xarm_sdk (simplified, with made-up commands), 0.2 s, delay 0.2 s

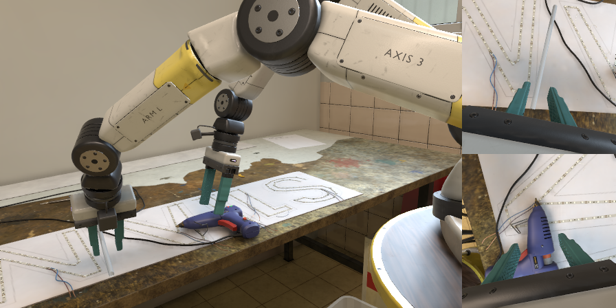R 619 -368 61, 22 19 -96, 63 -78 0, 72. L 791 -137 59, 25 -38 -89, -83 -56 1, 34. Camera 411 521 422, 16 -96 -24, -99 -16 -4
right.set_servo_cartesian([619.2, -368.0, 61.0, -179.7, -16.9, 38.8])
right.set_gripper_position(556)
left.set_servo_cartesian([791.1, -136.5, 59.0, 179.5, -26.9, -55.6])
left.set_gripper_position(263)

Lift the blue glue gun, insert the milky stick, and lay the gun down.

right.set_servo_cartesian([627.9, -361.1, 22.0, -179.9, -16.9, 38.8])
left.set_servo_cartesian([802.5, -153.2, 18.7, 179.6, -27.0, -55.5])
